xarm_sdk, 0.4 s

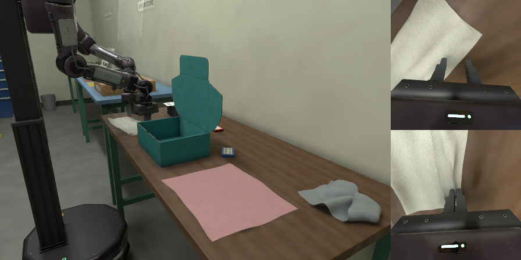R 405 -89 14, 1 0 -100, 99 14 1, 2. L 379 118 40, 0 0 -100, 67 74 0, 38. Base. Camera -10 -1341 446, 46 83 -33, 87 -49 0
right.set_servo_cartesian([405.0, -89.0, 13.6, 179.6, -0.2, 98.1])
right.set_gripper_position(18)
left.set_servo_cartesian([379.1, 117.6, 40.2, -179.9, 0.1, 137.7])
left.set_gripper_position(293)
base.move(0.0, 0.0, 0.0)

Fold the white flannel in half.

right.set_servo_cartesian([403.4, -89.3, 10.9, 179.9, -0.2, 98.1])
right.set_gripper_position(6)
left.set_servo_cartesian([376.3, 126.2, 40.3, -179.8, 0.0, 153.8])
left.set_gripper_position(363)
base.move(0.1, 0.1, 0.0)
